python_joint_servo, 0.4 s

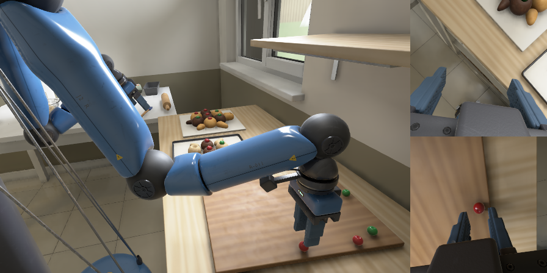R joints 48 17 94 0 -111 -14, 381 -549 64, 0 0 -100, -55 -83 0, 30. L joints 6 -9 140 0 -100 0, 438 252 173, 52 5 -85, 10 -100 0, 94. Torso joints 680. Base. Camera 12 -675 459, 59 68 -43, 74 -67 -6
right.servo_j([0.837, 0.291, 1.648, -0.001, -1.939, -0.250])
right.gripper.move(0.030)
left.servo_j([0.102, -0.152, 2.451, 0.004, -1.749, -0.003])
left.gripper.move(0.094)
torso.move(0.680)
base.move(0.000, 0.000, 0.000)

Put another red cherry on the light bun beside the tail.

right.servo_j([0.837, 0.275, 1.567, -0.001, -1.845, -0.250])
right.gripper.move(0.022)
